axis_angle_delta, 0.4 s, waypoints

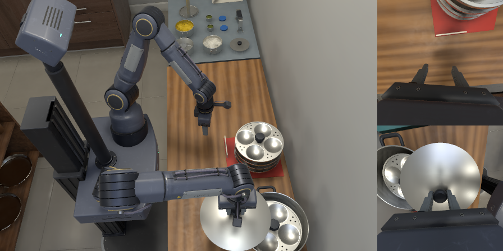R 458 -299 239, 0 0 -100, -100 5 0, 33. L 391 127 122, 0 0 -100, -20 -98 0, 60. Base. Camera 369 -693 1276, -4 58 -81, 100 -4 -7

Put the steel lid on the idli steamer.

right position: 8.8 -1.7 -0.1; rotation: -0.40 -0.49 -0.77 0.4; gripper: 0.0
left position: 0.0 -0.1 0.0; gripper: 5.9
base: 0.0 0.0 0.0
